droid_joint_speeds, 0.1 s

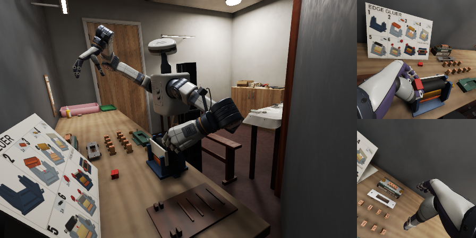R joints 123 5 -77 78 -97 101 -108, 516 73 383, 0 0 -100, 100 0 0, 96, tips 15 -12 123, 21 106 124, 4 106 125, -13 107 122, -28 104 102. L joints -30 61 63 80 117 -96 -5, 332 573 132, 0 -76 -64, -100 0 0, 19, tips 14 -21 124, 15 -67 125, 7 -44 66, -10 -40 59, -21 -40 53. Torso joints 593. Base. Camera 584 1089 370, -47 -84 -26, -86 50 -6

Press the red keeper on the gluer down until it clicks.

[0.00, -0.01, 0.00, -0.01, 0.00, 0.00, 0.00, 0.00, 0.000, 0.000, 0.000, 0.000, 0.000, 0.000, 0.000, 0.000, 0.000, 0.000, 0.000, 0.000, 0.000, 0.000, 0.000, 0.00, 0.04, 0.04, -0.04, 0.01, -0.05, 0.02, 0.73, -0.001, 0.028, 0.000, 0.000, -0.027, 0.001, 0.000, 0.000, 0.000, 0.000, 0.000, 0.000, 0.000, 0.000, 0.000, 0.000, 0.000, 0.000, 0.00]
